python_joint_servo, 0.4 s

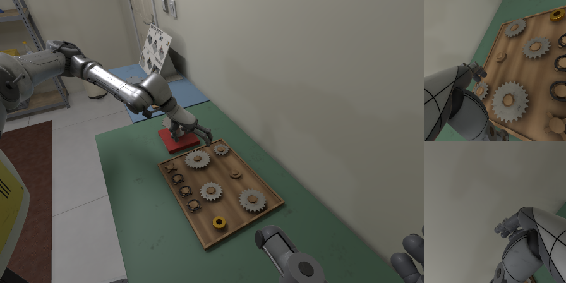R joints 17 98 -18 123 -25 12 -137, 535 -233 507, 14 99 -3, 94 -14 -31, 104, tips 9 -10 133, 25 112 135, 7 113 135, -11 113 131. L joints 6 81 -31 131 49 -53 29, 478 399 98, -9 12 -99, -90 42 13, 104, tips 13 -19 134, 25 -142 111, 7 -143 112, -11 -37 91. Torso joints 762. Base. Camera 428 -276 654, 17 75 -64, 97 -25 -3
right.servo_j([0.304, 1.710, -0.318, 2.150, -0.440, 0.212, -2.386])
right.gripper.move(0.104)
right.move_thumb(0.009, -0.010, 0.133)
right.move_index(0.025, 0.112, 0.135)
right.move_middle(0.007, 0.113, 0.135)
right.move_ring(-0.011, 0.113, 0.131)
left.servo_j([0.107, 1.418, -0.535, 2.282, 0.857, -0.918, 0.510])
left.gripper.move(0.104)
left.move_thumb(0.013, -0.019, 0.134)
left.move_index(0.025, -0.142, 0.111)
left.move_middle(0.007, -0.143, 0.112)
left.move_ring(-0.011, -0.037, 0.091)
torso.move(0.762)
base.move(0.000, 0.000, 0.000)

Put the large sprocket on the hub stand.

right.servo_j([0.299, 1.710, -0.312, 2.151, -0.439, 0.212, -2.387])
left.servo_j([0.176, 1.302, -0.616, 2.204, 0.871, -1.003, 0.537])
left.move_index(0.025, -0.143, 0.111)
left.move_ring(-0.011, -0.033, 0.085)
